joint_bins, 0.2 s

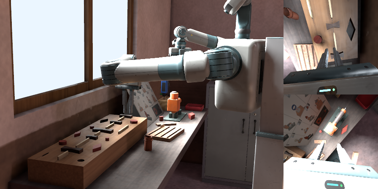R joints 97 65 -79 106 -82 105 -90, 543 -421 289, 0 0 -100, -73 -68 0, 56. L joints 82 16 -83 89 82 -95 -5, 624 16 133, 0 0 -100, 97 22 0, 21. Torso joints 689. Base. Camera -374 1514 528, 51 -84 -17, -85 -52 2

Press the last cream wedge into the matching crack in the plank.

128 128 128 128 128 128 128 111 127 114 127 130 127 127 138 41 128 128 128 128
